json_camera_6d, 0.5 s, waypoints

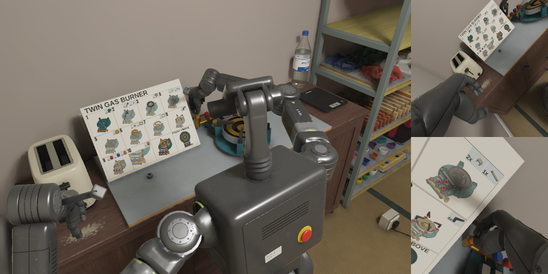R -42 -118 1413, 4 80 60, -53 -50 69, 2, tips 15 38 124, 24 56 126, 6 54 123, -10 40 66, -22 39 60. L -303 213 739, 5 81 59, 29 55 -78, 34, tips 15 -23 124, 23 -71 126, 6 -71 126, -10 -40 66, -22 -39 60. Base. Camera 847, -5 -81 -59
{"right": {"position": [-0.042, -0.118, 1.413], "rotation": [-0.847, 0.345, -0.405, -0.531, -0.496, 0.687], "gripper": 0.002, "thumb": [0.015, 0.038, 0.124], "index": [0.024, 0.056, 0.126], "middle": [0.006, 0.054, 0.123], "ring": [-0.010, 0.040, 0.066], "little": [-0.022, 0.039, 0.060]}, "left": {"position": [-0.303, 0.213, 0.739], "rotation": [0.956, -0.209, 0.206, 0.289, 0.551, -0.783], "gripper": 0.034, "thumb": [0.015, -0.023, 0.124], "index": [0.023, -0.071, 0.126], "middle": [0.006, -0.071, 0.126], "ring": [-0.010, -0.040, 0.066], "little": [-0.022, -0.039, 0.060]}, "base": [0.000, 0.000, 0.000]}

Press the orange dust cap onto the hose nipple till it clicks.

{"right": {"position": [-0.038, -0.096, 1.426], "rotation": [-0.847, 0.348, -0.402, -0.529, -0.474, 0.704], "gripper": 0.006, "thumb": [0.014, 0.037, 0.124], "index": [0.024, 0.056, 0.126], "middle": [0.007, 0.060, 0.128], "ring": [-0.010, 0.040, 0.066], "little": [-0.021, 0.039, 0.060]}, "left": {"position": [-0.303, 0.212, 0.740], "rotation": [0.956, -0.208, 0.206, 0.288, 0.549, -0.785], "gripper": 0.033, "thumb": [0.015, -0.022, 0.124], "index": [0.023, -0.072, 0.126], "middle": [0.006, -0.071, 0.125], "ring": [-0.010, -0.040, 0.066], "little": [-0.021, -0.039, 0.060]}, "base": [0.000, 0.000, 0.000]}
